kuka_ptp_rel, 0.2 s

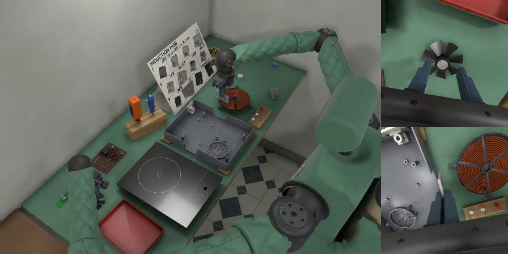R joints 90 56 -87 120 -89 93 63, 666 -242 153, 0 -1 -100, 2 -100 1, 3. L joints 93 66 -102 99 -90 81 -141, 763 484 49, -1 0 -100, -11 99 0, 46. Torso joints 586. Base. Camera 1 787 1289, 42 -51 -75, -76 -64 0

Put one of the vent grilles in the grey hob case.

R: PTP_REL {A1 -1.29, A2 -1.03, A3 -0.86, A4 0.99, A5 -1.31, A6 -1.30, A7 -1.51}
R: GRIP(0.0)
L: PTP_REL {A1 0.02, A2 -0.01, A3 0.00, A4 0.05, A5 -0.02, A6 0.03, A7 0.06}
